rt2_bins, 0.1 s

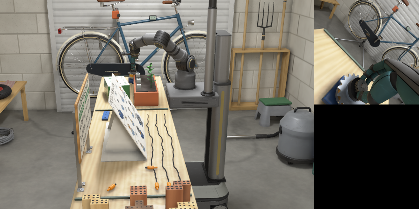R 389 -247 98, 0 0 -100, -1 -100 0, 20, tips 9 23 104, 21 55 105, 7 55 105. Base. Camera 383 2316 766, -6 -94 -34, -100 6 0

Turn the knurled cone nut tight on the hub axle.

0 128 128 128 128 128 126 239 128 128 128 128 128 128 128 128 128 128 128 128
